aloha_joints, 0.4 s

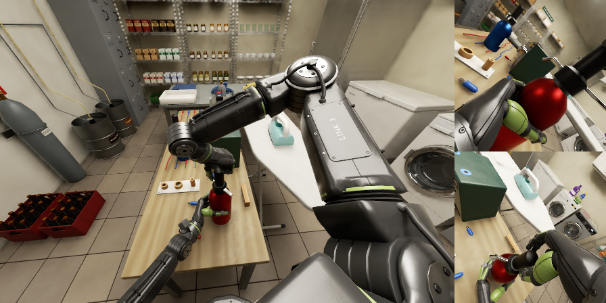R joints 118 27 -120 111 95 -102 159, 427 -198 294, 0 0 -100, 10 -99 0, 45, tips 16 17 125, 24 77 126, 6 77 126, -10 41 64, -21 40 57. L joints 26 7 -66 74 38 7 75, 431 -201 116, -8 -99 -9, -100 8 -1, 94, tips 15 12 123, 21 -100 126, 4 -95 126, -12 -95 123, -28 -95 107. Torso joints 452. Base. Head -29 39. Camera 98 -43 692, 67 -38 -63, -49 -87 0
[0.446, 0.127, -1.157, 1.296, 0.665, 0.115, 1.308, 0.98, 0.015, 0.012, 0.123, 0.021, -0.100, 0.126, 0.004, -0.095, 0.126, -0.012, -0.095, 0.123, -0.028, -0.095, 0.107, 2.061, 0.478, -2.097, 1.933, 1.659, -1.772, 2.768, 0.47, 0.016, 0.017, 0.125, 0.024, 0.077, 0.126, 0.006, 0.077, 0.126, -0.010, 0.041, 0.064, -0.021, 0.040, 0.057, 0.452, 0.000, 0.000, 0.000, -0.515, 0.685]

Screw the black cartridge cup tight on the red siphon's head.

[0.449, 0.128, -1.164, 1.287, 0.668, 0.121, 1.315, 0.82, 0.012, -0.020, 0.127, 0.021, -0.090, 0.128, 0.004, -0.078, 0.124, -0.012, -0.092, 0.123, -0.028, -0.093, 0.108, 2.150, 0.712, -2.152, 2.255, 1.220, -1.475, 2.117, 0.47, 0.016, 0.017, 0.125, 0.024, 0.077, 0.126, 0.006, 0.077, 0.126, -0.010, 0.041, 0.066, -0.021, 0.039, 0.060, 0.453, 0.000, 0.000, 0.000, -0.514, 0.685]
